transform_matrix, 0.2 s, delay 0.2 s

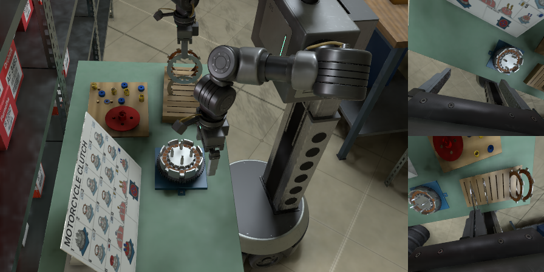R 405 -70 256, -5 8 -100, -19 -98 -7, 1. L 447 390 293, 0 0 -100, 0 -100 0, 110. Camera 695 1061 1151, -22 -63 -74, -97 23 9
right matrix: 0.981 -0.185 -0.050 0.405 -0.181 -0.980 0.081 -0.070 -0.064 -0.070 -0.995 0.256; gripper: 0.001
left matrix: 1.000 0.001 0.000 0.447 0.001 -1.000 0.000 0.390 0.000 0.000 -1.000 0.293; gripper: 0.110

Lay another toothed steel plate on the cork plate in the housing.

right matrix: 0.993 -0.079 -0.086 0.432 -0.024 -0.862 0.507 0.003 -0.114 -0.502 -0.858 0.249; gripper: 0.000
